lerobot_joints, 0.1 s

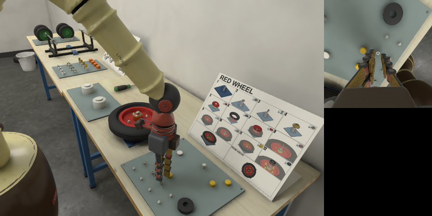R joints 8 19 26 98 1 37 28, 571 -76 56, 0 1 -100, -60 -80 0, 16. Torso joints 235. Base. Camera 461 -579 612, 18 84 -52, 98 -19 3
{"j1.pos": 8.3, "j2.pos": 18.6, "j3.pos": 26.2, "j4.pos": 97.8, "j5.pos": 0.8, "j6.pos": 37.4, "j7.pos": 28.0, "grip.pos": 12, "t1.pos": 235.2, "forward.pos": 0.0, "left.pos": 0.0, "turn_left.pos": 0.0}

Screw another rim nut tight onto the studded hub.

{"j1.pos": 8.3, "j2.pos": 19.3, "j3.pos": 26.9, "j4.pos": 97.7, "j5.pos": 0.1, "j6.pos": 35.9, "j7.pos": 28.6, "grip.pos": 12, "t1.pos": 235.2, "forward.pos": 0.0, "left.pos": 0.0, "turn_left.pos": 0.0}
